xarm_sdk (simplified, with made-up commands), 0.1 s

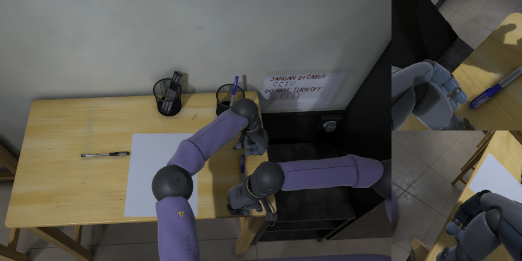R 453 102 55, -4 -34 -94, 9 94 -34, 19, tips 17 2 105, 26 36 98, 7 36 98. L 645 68 37, 3 33 -94, 7 94 34, 22, tips 14 0 105, 26 -38 100, 7 -38 100. Camera 168 247 1012, 50 -2 -87, -5 -100 -1
right.set_servo_cartesian([453.3, 102.1, 55.4, -160.2, -0.1, 174.2])
right.set_gripper_position(192)
right.move_thumb(17.0, 2.0, 105.5)
right.move_index(26.3, 36.2, 98.2)
right.move_middle(7.2, 36.2, 98.2)
left.set_servo_cartesian([645.1, 67.8, 36.7, 160.4, 0.4, 175.6])
left.set_gripper_position(224)
left.move_thumb(13.6, -0.4, 105.4)
left.move_index(26.3, -37.8, 99.6)
left.move_middle(7.2, -37.8, 99.6)

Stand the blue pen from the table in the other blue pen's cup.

right.set_servo_cartesian([450.5, 103.0, 60.5, -160.1, -0.2, 174.2])
right.move_thumb(17.0, 1.9, 105.4)
right.move_index(26.3, 36.7, 98.9)
right.move_middle(7.2, 35.6, 97.9)
left.set_servo_cartesian([641.0, 65.7, 38.3, 160.4, 0.2, 175.7])
left.set_gripper_position(221)
left.move_thumb(13.6, -0.2, 105.4)
left.move_index(26.3, -37.7, 99.3)
left.move_middle(7.2, -37.7, 99.3)
